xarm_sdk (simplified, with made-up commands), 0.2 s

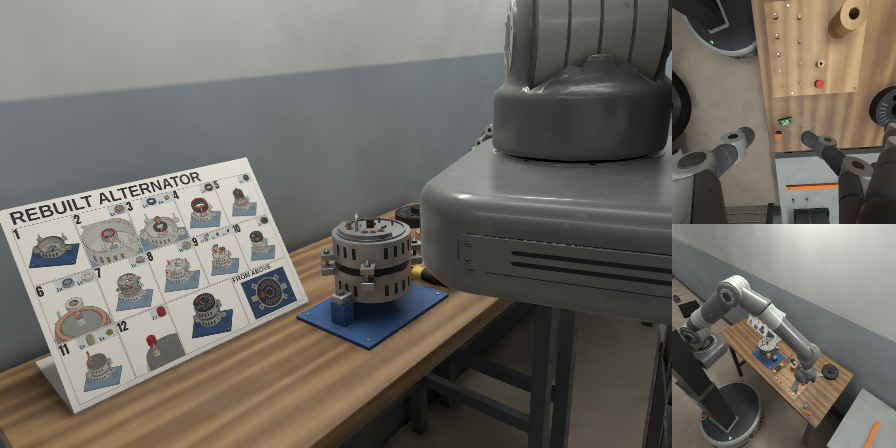R 179 -600 196, 0 0 -100, 93 -37 0, 62, tips 0 -52 176, 30 125 157, 0 34 178, -30 124 157. Base. Camera 21 530 433, 47 -82 -31, -88 -48 -7
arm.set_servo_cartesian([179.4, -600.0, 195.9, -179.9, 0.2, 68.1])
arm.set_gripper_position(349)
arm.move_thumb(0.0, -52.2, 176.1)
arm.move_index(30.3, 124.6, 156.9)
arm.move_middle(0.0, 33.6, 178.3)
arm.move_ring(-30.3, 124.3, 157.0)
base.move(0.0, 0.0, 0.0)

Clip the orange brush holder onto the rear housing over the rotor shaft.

arm.set_gripper_position(273)
arm.move_thumb(0.0, -40.7, 176.1)
arm.move_index(30.3, 124.9, 156.6)
arm.move_middle(0.0, 29.2, 178.3)
arm.move_ring(-30.3, 124.7, 156.7)
base.move(0.0, -0.2, 0.0)
